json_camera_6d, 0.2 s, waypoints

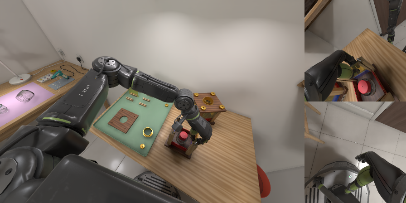R 268 847 554, -37 13 92, 52 85 9, 96, tips 15 -12 123, 21 106 124, 4 106 125, -13 107 122, -28 104 102. L 197 175 467, 0 68 73, -85 -38 36, 0, tips 16 -41 125, 24 -55 126, 7 -54 125, -10 -43 56, -22 -42 51. Base. Head 19 48. Camera 1424, 0 -67 -74
{"right": {"position": [0.268, 0.847, 0.554], "rotation": [0.771, -0.508, 0.384, 0.515, 0.852, 0.091], "gripper": 0.096, "thumb": [0.015, -0.012, 0.123], "index": [0.021, 0.106, 0.124], "middle": [0.004, 0.106, 0.125], "ring": [-0.013, 0.107, 0.122], "little": [-0.028, 0.104, 0.102]}, "left": {"position": [0.197, 0.175, 0.467], "rotation": [-0.522, 0.623, -0.582, -0.853, -0.382, 0.356], "gripper": 0.000, "thumb": [0.016, -0.041, 0.125], "index": [0.024, -0.055, 0.126], "middle": [0.007, -0.054, 0.125], "ring": [-0.010, -0.043, 0.056], "little": [-0.022, -0.042, 0.051]}, "base": [0.000, 0.000, 0.000], "head": [0.329, 0.837]}

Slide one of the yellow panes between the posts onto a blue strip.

{"right": {"position": [0.268, 0.847, 0.554], "rotation": [0.771, -0.508, 0.383, 0.516, 0.852, 0.091], "gripper": 0.096, "thumb": [0.015, -0.012, 0.123], "index": [0.021, 0.106, 0.124], "middle": [0.004, 0.106, 0.125], "ring": [-0.013, 0.107, 0.122], "little": [-0.028, 0.104, 0.102]}, "left": {"position": [0.197, 0.175, 0.467], "rotation": [-0.522, 0.623, -0.583, -0.853, -0.382, 0.356], "gripper": 0.000, "thumb": [0.016, -0.043, 0.124], "index": [0.024, -0.054, 0.125], "middle": [0.007, -0.054, 0.125], "ring": [-0.010, -0.043, 0.056], "little": [-0.022, -0.042, 0.051]}, "base": [0.000, 0.000, 0.000], "head": [0.328, 0.837]}
